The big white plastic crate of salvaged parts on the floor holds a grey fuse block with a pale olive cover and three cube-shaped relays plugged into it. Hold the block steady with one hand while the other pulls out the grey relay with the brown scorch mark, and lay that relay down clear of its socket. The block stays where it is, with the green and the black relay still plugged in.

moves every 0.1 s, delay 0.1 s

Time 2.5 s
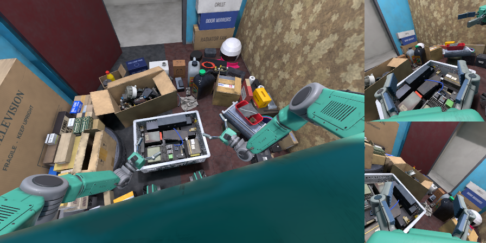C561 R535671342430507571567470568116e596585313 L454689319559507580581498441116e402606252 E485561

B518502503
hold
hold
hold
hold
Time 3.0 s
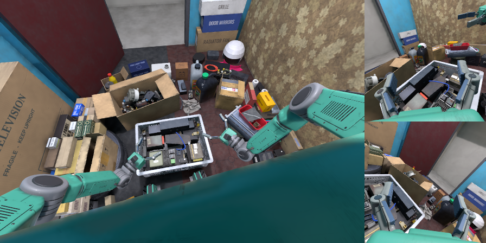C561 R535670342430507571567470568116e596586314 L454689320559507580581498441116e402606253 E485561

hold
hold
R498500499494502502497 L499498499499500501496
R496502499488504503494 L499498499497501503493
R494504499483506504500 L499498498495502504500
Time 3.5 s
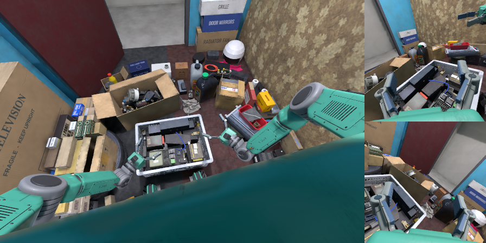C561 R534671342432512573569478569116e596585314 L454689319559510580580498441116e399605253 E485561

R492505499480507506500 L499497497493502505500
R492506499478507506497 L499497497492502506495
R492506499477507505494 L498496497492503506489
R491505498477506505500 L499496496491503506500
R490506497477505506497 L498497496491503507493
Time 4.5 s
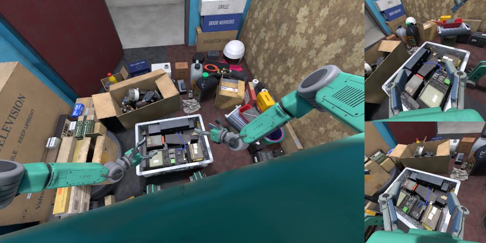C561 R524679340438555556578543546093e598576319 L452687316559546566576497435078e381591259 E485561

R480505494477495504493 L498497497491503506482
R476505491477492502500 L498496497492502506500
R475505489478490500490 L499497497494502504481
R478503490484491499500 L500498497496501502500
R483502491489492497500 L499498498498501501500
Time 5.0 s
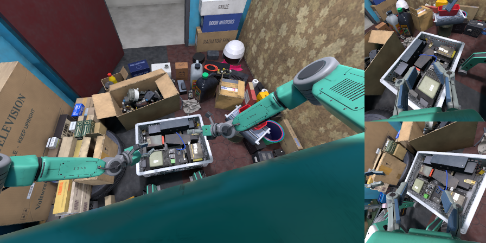C561 R512683336431568522571562533074e594572323 L452687315556560556573495432036e377585263 E485561

R483500491491492497500
R482500491492493497489e492506499 L499498499499500501485
R478502487492493493500e493514494 L500498498
R470502483493493489500e492523487 L500497498499500500500
R469502480494494486489e482520491 L500498498499501500490
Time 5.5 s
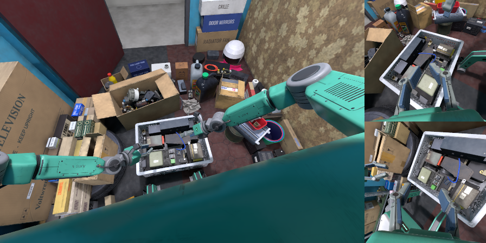C561 R499685330438578499574559532063e589579320 L451686314556563554573494432021e377583264 E485561

R470501480496500485500 L500498498
R472502480497506486500 L499498498499500500500
R475502481498510487495 L499497498499500500496
R479501483499513488500 L500497498498501501500
R482500487499514491500 L500498497498501501495
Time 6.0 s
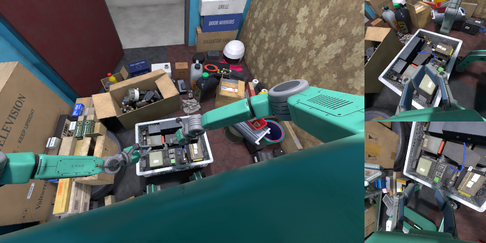C561 R486686321457590498588542522047e579586318 L451686313556564553572493431004e376583264 E485561

R488500490499512494500 L500498498
R493500493500508497500 L500498498499500501500
hold
R500499499500501500500 L501498500500500500500
hold
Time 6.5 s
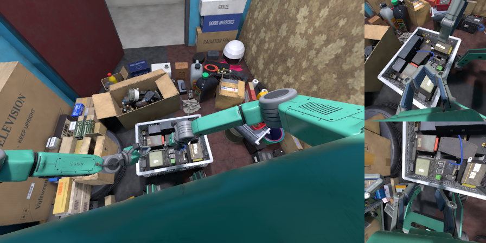C561 R481687317464593503593535508047e573591314 L451686313556565551572493431000e376581266 E485561

hold
hold
hold
R501498499 L501497499
hold
R501498499
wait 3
R500501500 L501500500
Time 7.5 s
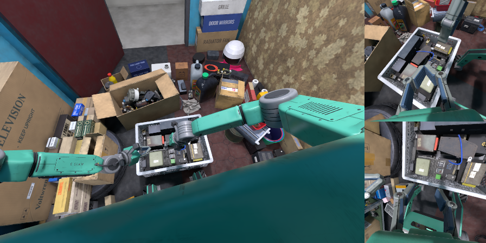C561 R482687317464593503593535508047e573591314 L451686313556565551572492431000e376581265 E485561

R500506500e499508500 L501505500e500508500
R500512499e500515500 L500511499e499514500
R501517499e500520500 L500517499e500519500
R501521500e498521499 L500521500e502523499
R501523499e497522499 L501523500e503525498
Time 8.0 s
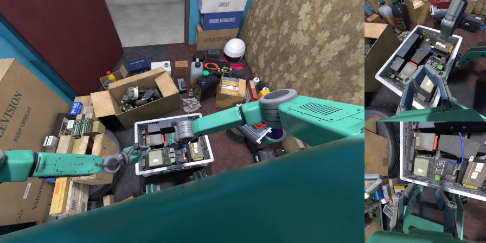C561 R482688317465593503593535507047e573592314 L451686313556565551572492431000e376581265 E485561

R500522499e497521499 L501522500e502524499
R500520500e498520500 L500520500e501522500
R500519500e499520500 L500519499e500521500
R500517500e499520500 L500517499e500520500
R500518499e499520500 L501518499e500520500
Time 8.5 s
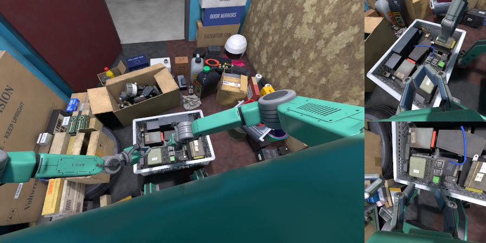C561 R482689317465593503593535508047e572592313 L451687313556565551572492431000e377582265 E485561

R500519499e499520500 L501519500e501521500
R500518500e499520500 L501518500e500520501
R501517500e500520501 L500517500e500520501
R501519500e499521500 L500519499e500521500
R500519500e499521500 L500519499e500521500
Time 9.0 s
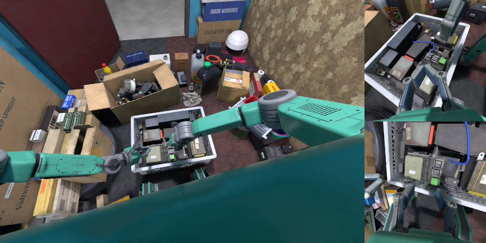C561 R482688317465593503593535508047e572592314 L451687313556565551572492431000e377582265 E485561

R500520499e498521500 L501520500e501522500
R500518499e499520500 L500518500e500521500
R501518500e499520500 L500518500e500520500
R501517500e500519501 L500516500e499519501
R500513500e501518502 L501513499e498516502
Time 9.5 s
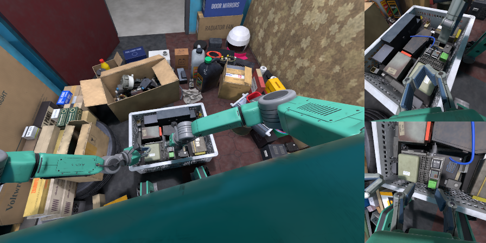C561 R482688317465593503593535508047e572592314 L451687313556565551572492431000e377582265 E485561

R500507499e501513502 L500507499e498510502
Re500505501
hold
hold
hold
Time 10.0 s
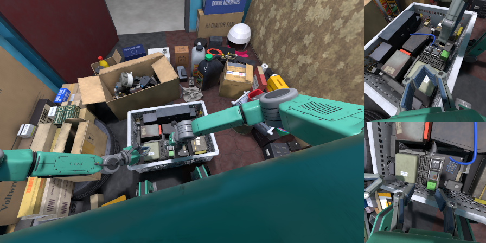C561 R482687317465593503593535508047e573591314 L451685313556565551572492431000e376580266 E485561

L501499500
L501499500 E500481
hold
hold
hold
hold
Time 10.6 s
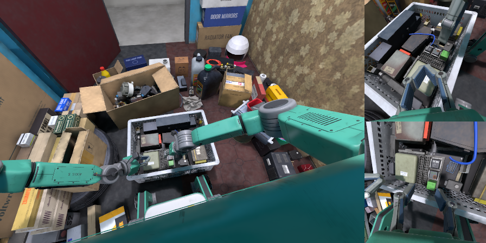C557 R482688316465593503593535508047e573592313 L451686312556565551572492431000e376582265 E485557

hold
R499505503500499495486 L504506504500501502500
R498511506500498490500 L509514508499502504500
R495516508499497487500 L513520512498502506500
R496519509499497484500 L513524514499502507500
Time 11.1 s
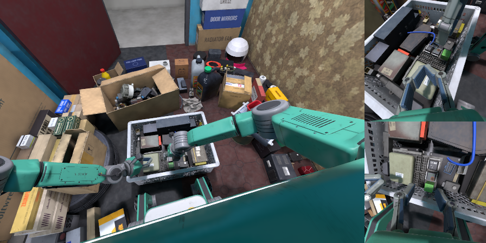C557 R481693318476597501597524510047e563592313 L455692315554569549571495429000e383584268 E485557

R496520508500497484500 L511525512499503507500
R498518505500497486500 L507523507498502506500
R499515503500498489500 L504516504499501504500
R500511501500499493500 L501511501500501503500
R501505500501499496500 L499506499
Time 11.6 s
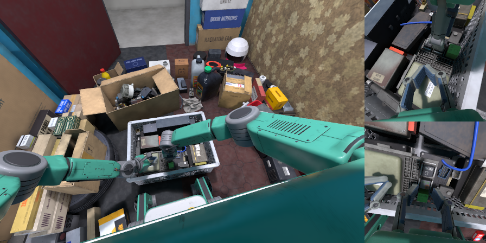C557 R479702321498600499599502514033e546594308 L458703318549574546568500427000e394590270 E485557

R501501499 L500501500
hold
hold
L500499499
L500502498
L500506497
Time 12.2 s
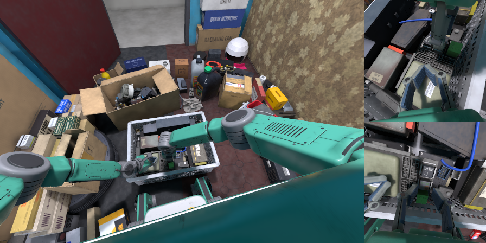C557 R480703321501600500599499515033e543594306 L458704318549574546568500427000e396591270 E485557

L499507496
L499507496
L499507496
R500499500 L499510496
L499512495
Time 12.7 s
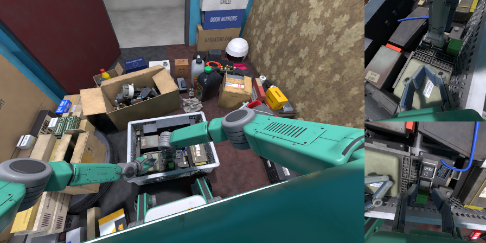C557 R479703321500600500599500515033e543594307 L458707318549573546568501427000e396594267 E485557

L499514494
hold
hold
R500503500499500500500
R499506500
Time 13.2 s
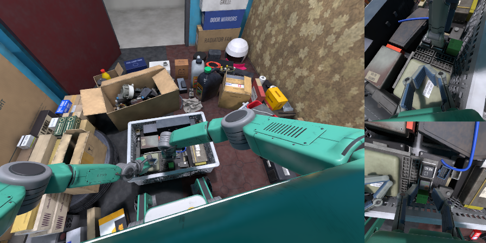C557 R479703322500600500599500515033e542595306 L457707319550573547568501427000e395595266 E485557

R499509499
R499511500
R500510500 L499513494
R500508500
R500505500
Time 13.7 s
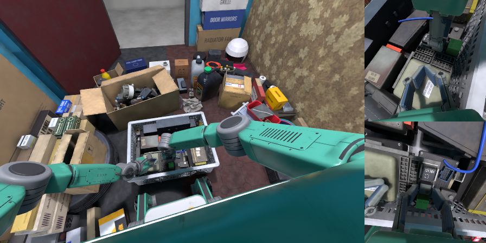C557 R479708321500600499599500515033e538597302 L457707319550573547568501427000e395595266 E485557

R500502500
hold
R500502500500500501490
R500502500500500501490
R500502500500500500490
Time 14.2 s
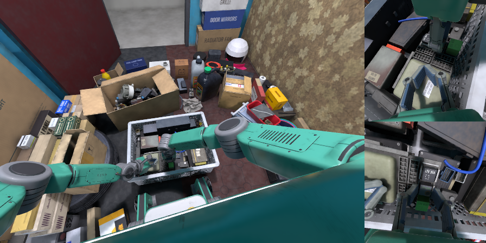C557 R479709322500600500599500514033e537597301 L457707319550573547568501427000e395595267 E485557

hold
hold
R501502500500500500473
hold
hold
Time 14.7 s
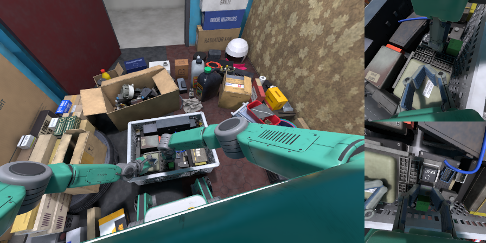C557 R479709322500600500599500514027e537597301 L457707319550573547568501427000e395595267 E485557

hold
hold
hold
hold
R501499499
R501493499
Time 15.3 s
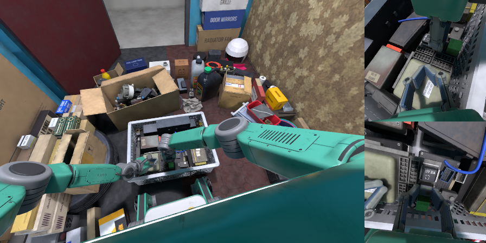C557 R479709322500600500599500515026e537597301 L457707319550573547568501427000e395595266 E485557

R501489501499501500500
R500489504
R498492505498500500500
R501499504498500500500 L499512493
R500500498500500500500
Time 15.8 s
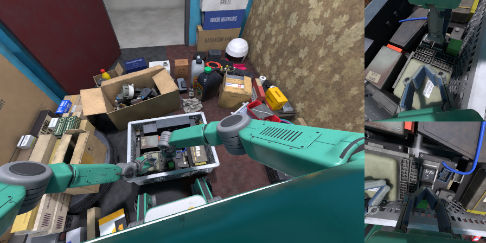C557 R479707323500600498599500514000e538596303 L457707319550573547568501427000e396595266 E485557

R499498498
R500499499501500500500
hold
hold
R501499498500500500535
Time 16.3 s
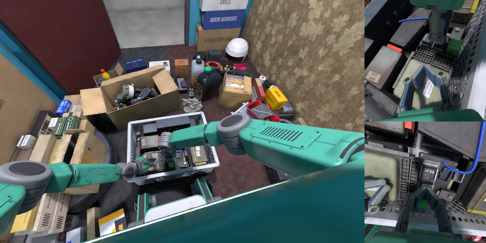C557 R479707322500600500599500514000e539596303 L457707319550573547568501427000e396595266 E485557

R502498496 L499513493
R502498497
hold
hold
hold
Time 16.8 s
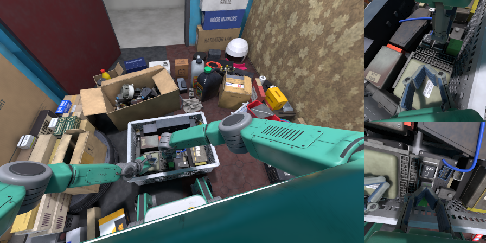C557 R479706321500600500599500514001e540596304 L457707319550573547568501427000e396595266 E485557

hold
hold
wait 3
R500500500
R500501501
hold
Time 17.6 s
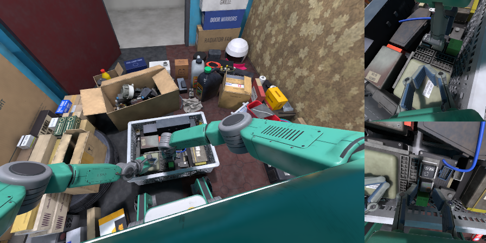C557 R479706321500600500599500514035e540596304 L457707319550573547568501427000e396595266 E485557

hold
hold
hold
R500502501499499503500
R501504503499499505500
R502506502499500504500
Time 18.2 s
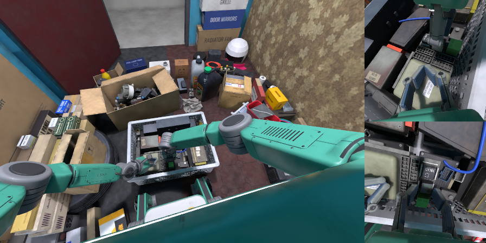C557 R479707322497600499599503515035e540596304 L457707319550573547568501427000e396595266 E485557

R501506501
R499504500
R499502500
hold
hold
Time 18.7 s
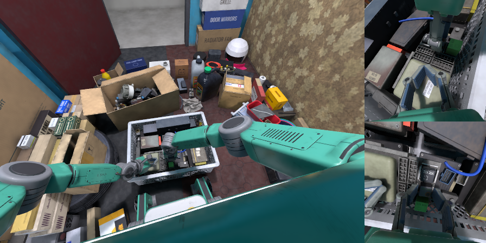C557 R479709323495600498599506515035e540598303 L457707319550573547568501427000e395595266 E485557

R501500500500500500465
hold
hold
hold
hold
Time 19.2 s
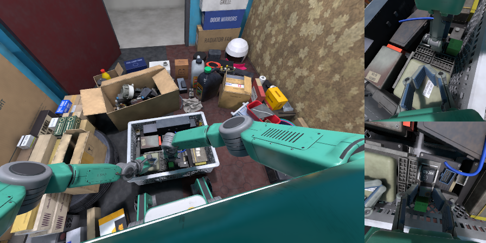C557 R479709323495600499599506514028e540598303 L457707319550573547568501427000e396595266 E485557

hold
R500502499
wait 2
R500499499
R499497499500500499500
R498496499500500496500
R496496499500500492500
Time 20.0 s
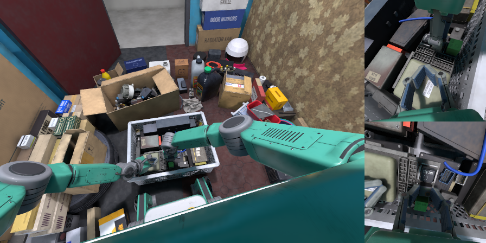C557 R479709322496600499599504515026e539597302 L457707319550573547568501427000e395595266 E485557

R496496498501500490500
R496496498501500490500
R496497499500500492500
hold
hold
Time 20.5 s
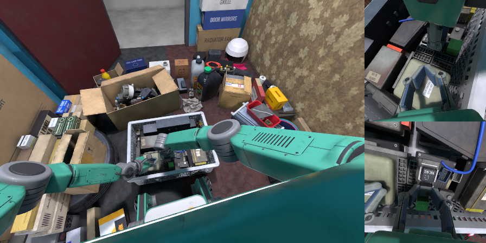C557 R478708323510600501598490514026e529597297 L457707319550573547568501427000e395595266 E485557

hold
R500497499499500500500
R503496500499500502500
R505496500499500507500
R505496500498500510500
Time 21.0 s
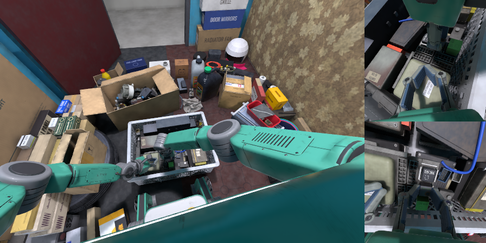C557 R479708322506600501599494515026e535597301 L458707319550572547568501427000e396595266 E485557

R501496499
R497496499499500498500
R494496499501500490500
R493495498502500485500
R495495499501500490500
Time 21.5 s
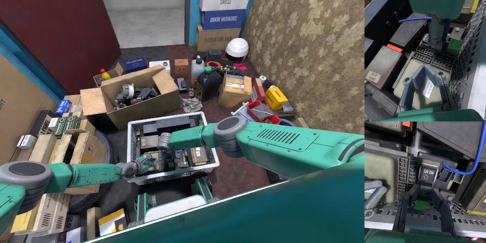C557 R478708322506600500599494515026e533596300 L457707319550573547568501427000e395595266 E485557

R498496499500500497500
hold
hold
hold
R499497499499500499510
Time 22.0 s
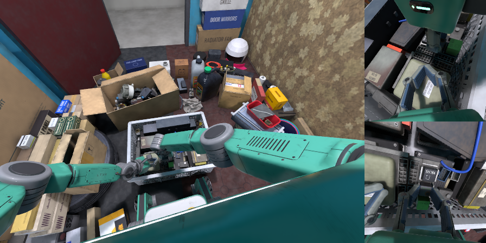C557 R478708322514599502598486515026e525596294 L457707319550573547568501427000e396595266 E485557

R499497499499500499506
hold
R500498500500500500500
hold
R500499500
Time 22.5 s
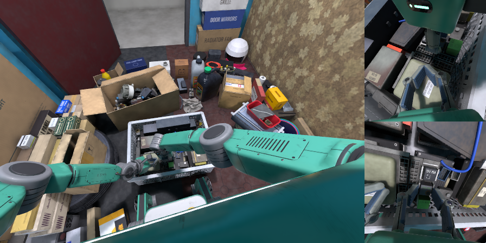C557 R478708322515599501598485515032e525596294 L457707319550573547568501427000e396595266 E485557

R500499500500500501500
R501500500500500504500
R502502500500500507500
R501502500499500507500
R500501500499500505500
